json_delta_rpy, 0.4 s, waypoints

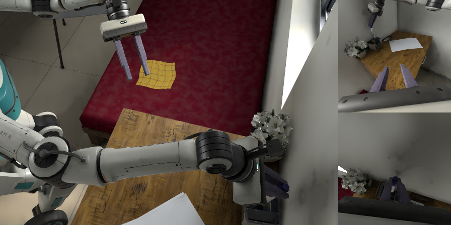R 614 -738 220, 59 -31 -74, -55 -83 -9, 17. L 489 -247 198, -12 -81 -58, -99 10 5, 44. Camera 270 -845 908, 27 50 -82, 87 -49 -1

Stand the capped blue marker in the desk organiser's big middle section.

{"right": {"position": {"x": 1.2, "y": -0.3, "z": -67.8}, "rotation": {"roll": 0.1, "pitch": 0.2, "yaw": 0.2}, "grip": 0.00}, "left": {"position": {"x": -0.1, "y": 0.1, "z": 0.0}, "rotation": {"roll": 0.4, "pitch": -0.2, "yaw": -0.2}}}
